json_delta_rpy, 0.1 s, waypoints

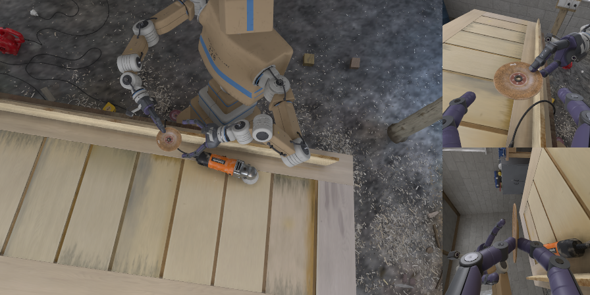R 519 158 1055, 3 98 -18, -8 -18 -98, 0, tips 0 -7 145, 0 7 146. L 475 248 1083, 64 -58 -51, -57 -80 19, 114, tips 0 66 146, 0 -65 147. Camera 747 646 2216, -30 -24 -93, -79 60 10

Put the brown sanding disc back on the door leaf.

{"right": {"position": {"x": 0.2, "y": -0.2, "z": -0.6}, "rotation": {"roll": 0.0, "pitch": 0.0, "yaw": -0.2}, "thumb": {"thumb_x": 0.0, "thumb_y": 20.7, "thumb_z": -12.0}, "index": {"index_x": 0.0, "index_y": -31.1, "index_z": -20.0}}, "left": {"position": {"x": 0.2, "y": 0.0, "z": -0.1}, "index": {"index_x": 0.0, "index_y": -0.3, "index_z": -0.1}}}
